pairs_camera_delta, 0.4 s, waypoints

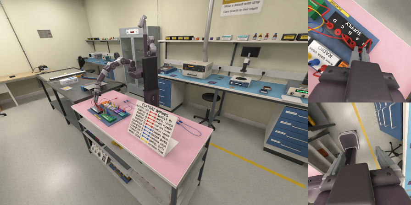R -93 -689 2268, 3 88 47, 81 -30 50, 94. L -691 -8 1517, -9 99 -10, -97 -6 21, 11. Base. Camera 773, -3 -88 -47

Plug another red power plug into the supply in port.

R: position x=+0 y=+0 z=+0 rotation rx=+0.1 ry=+0.0 rz=+0.0 | L: position x=+0 y=+0 z=+2 rotation rx=+0.1 ry=+0.1 rz=-0.1 grip=-11 | base forward=+0 left=+0 turn_left=+0.0
